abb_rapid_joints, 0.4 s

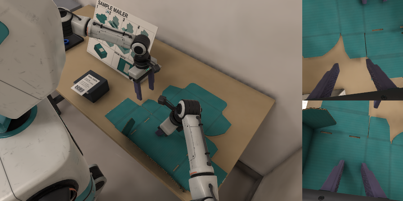R joints 61 29 -67 92 80 -81 -42, 466 -38 18, -5 38 -92, 99 15 1, 45. L joints 95 31 -106 85 98 -74 -28, 519 149 51, 1 -6 -100, -98 -18 0, 72. Torso joints 308. Base. Camera 144 -365 790, 39 49 -78, 78 -62 0
T_ROB_R: MoveAbsJ [61.0,28.9,-67.3,92.2,79.7,-80.7,-42.4], vmax, fine, tool0;
T_ROB_R: g_MoveTo 44.8;
T_ROB_L: MoveAbsJ [95.1,31.4,-105.6,85.1,97.6,-74.5,-27.7], vmax, fine, tool0;
T_ROB_L: g_MoveTo 72.2;
Set_torso [308.3];
Set_base [0.0,0.0,0.0];

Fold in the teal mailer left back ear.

T_ROB_R: MoveAbsJ [59.8,28.9,-68.3,92.2,78.7,-79.9,-42.6], vmax, fine, tool0;
T_ROB_R: g_MoveTo 46.3;
T_ROB_L: MoveAbsJ [92.5,26.6,-106.7,75.7,96.1,-75.7,-33.6], vmax, fine, tool0;
Set_torso [307.4];
Set_base [0.0,-0.1,0.0];
